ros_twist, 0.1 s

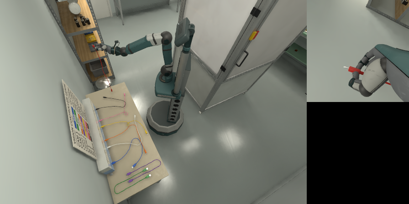R 639 150 591, 62 72 30, 77 -62 -13, 2, tips 20 34 106, 19 57 108, 6 45 63. Base. Camera 32 1003 1283, 8 -53 -84, -99 -16 1

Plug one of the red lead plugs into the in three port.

twist: {linear: {x: 0.001, y: 0.000, z: -0.005}, angular: {x: 0.00, y: 0.00, z: 0.00}}
gripper: {position: 0.000}
thumb: {thumb_x: 0.000, thumb_y: 0.000, thumb_z: 0.000}
index: {index_x: 0.000, index_y: 0.000, index_z: 0.000}
middle: {middle_x: 0.000, middle_y: 0.000, middle_z: 0.000}
cmd_vel: {linear: {x: 0.000, y: 0.000}, angular: {z: 0.00}}
